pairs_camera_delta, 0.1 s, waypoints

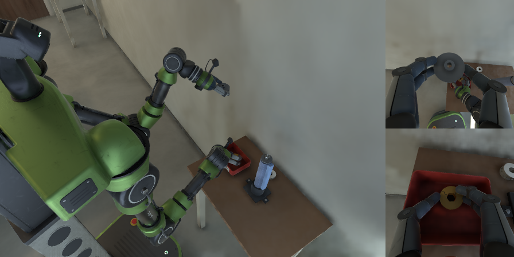R 203 135 1275, 65 20 73, 60 46 -65, 34, tips 0 -26 145, 12 19 145, -12 30 147. L 117 -159 1053, 64 16 75, 52 63 -58, 47, tips 0 32 144, 12 -32 146, -12 -33 146. Camera 1797, -4 -66 -75

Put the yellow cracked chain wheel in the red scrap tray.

R: position x=+0 y=+1 z=+1 rotation rx=+0.0 ry=+0.2 rz=+0.4 grip=-13 thumb thumb_x=+0 thumb_y=+1 thumb_z=+0 index index_x=+0 index_y=+2 index_z=+1 middle middle_x=+0 middle_y=-4 middle_z=+0 | L: position x=+0 y=+0 z=+0 rotation rx=-0.3 ry=+0.4 rz=+0.2 grip=-14 thumb thumb_x=+0 thumb_y=-34 thumb_z=-13 index index_x=+0 index_y=+28 index_z=-9 middle middle_x=+0 middle_y=+30 middle_z=-9
